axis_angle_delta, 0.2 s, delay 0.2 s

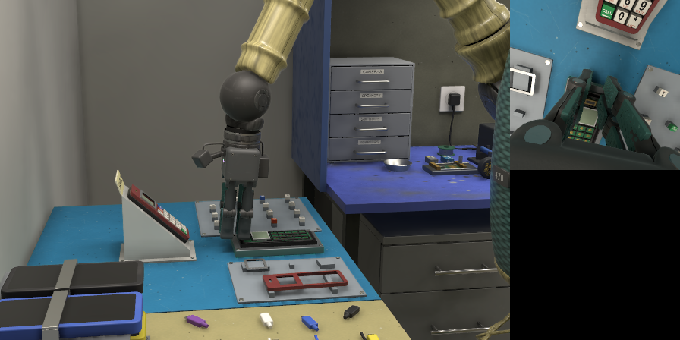R 659 -52 39, 8 0 -100, 3 -100 0, 20. Camera 754 1124 440, -11 -96 -25, -99 11 0

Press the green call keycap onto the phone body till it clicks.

position: 0.0 0.0 0.0; rotation: -0.27 -0.95 -0.18 0.1; gripper: 3.2
